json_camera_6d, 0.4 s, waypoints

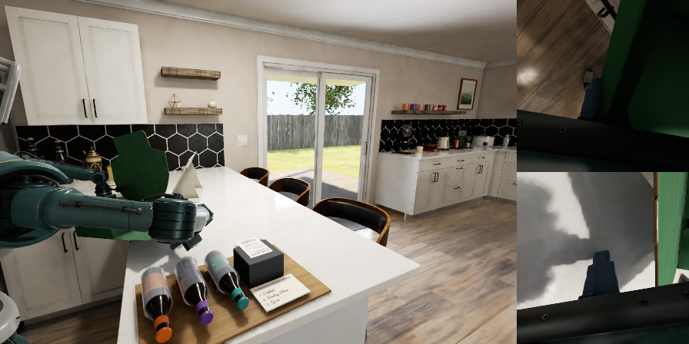R -311 272 881, -61 63 48, -62 -76 20, 0. L -704 230 1140, 17 98 10, 86 -10 -50, 9. Base. Camera 466, -1 -98 -20
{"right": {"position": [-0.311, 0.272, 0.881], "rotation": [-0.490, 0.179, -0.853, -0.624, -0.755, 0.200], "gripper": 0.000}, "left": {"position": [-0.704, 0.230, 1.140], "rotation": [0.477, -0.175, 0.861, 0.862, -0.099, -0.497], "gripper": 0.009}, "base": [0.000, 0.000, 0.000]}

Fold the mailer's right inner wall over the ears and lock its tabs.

{"right": {"position": [-0.354, 0.223, 0.897], "rotation": [-0.489, 0.179, -0.854, -0.624, -0.756, 0.199], "gripper": 0.037}, "left": {"position": [-0.701, 0.230, 1.138], "rotation": [0.475, -0.179, 0.862, 0.879, 0.040, -0.476], "gripper": 0.000}, "base": [0.000, 0.000, 0.000]}
